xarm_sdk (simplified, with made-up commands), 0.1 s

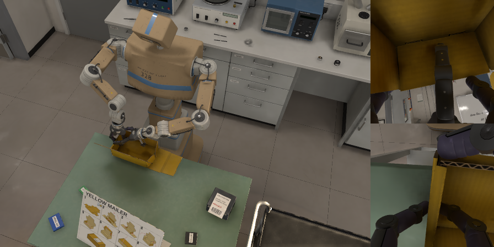R 437 -122 892, 17 -6 -98, -1 100 -6, 3, tips 0 -9 145, 0 10 144. L 413 -110 939, 4 -87 -49, 98 -4 17, 101, tips 0 58 146, 0 -59 146. Base. Camera 1348 584 2506, -58 -19 -79, -32 95 1
right.set_servo_cartesian([436.9, -121.9, 891.6, -176.7, 9.9, -179.0])
right.set_gripper_position(19)
right.move_thumb(0.0, -9.5, 144.6)
right.move_index(0.0, 10.0, 144.2)
left.set_servo_cartesian([413.5, -109.6, 938.6, 161.2, 58.9, 71.2])
left.set_gripper_position(679)
left.move_thumb(0.0, 58.1, 146.5)
left.move_index(0.0, -59.1, 146.4)
base.move(0.0, 0.0, 0.0)

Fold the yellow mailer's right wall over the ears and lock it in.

right.set_servo_cartesian([435.6, -121.2, 887.8, -176.7, 9.7, -178.9])
right.set_gripper_position(0)
right.move_thumb(0.0, 8.6, 135.2)
right.move_index(0.0, -14.7, 131.5)
left.set_servo_cartesian([413.2, -108.9, 931.1, 161.4, 58.7, 71.4])
left.set_gripper_position(669)
left.move_thumb(0.0, 57.8, 146.5)
left.move_index(0.0, -58.2, 146.9)
